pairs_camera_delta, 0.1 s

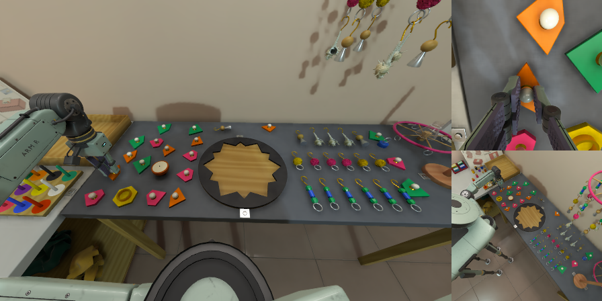R -417 67 548, 0 71 70, 100 2 -2, 16. Base. Head -13 45. Camera 462, 0 -71 -70

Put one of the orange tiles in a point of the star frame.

position x=+1 y=-9 z=-9 rotation rx=+0.0 ry=+0.0 rz=+0.0 grip=-16 | base forward=+0 left=+0 turn_left=+0.0
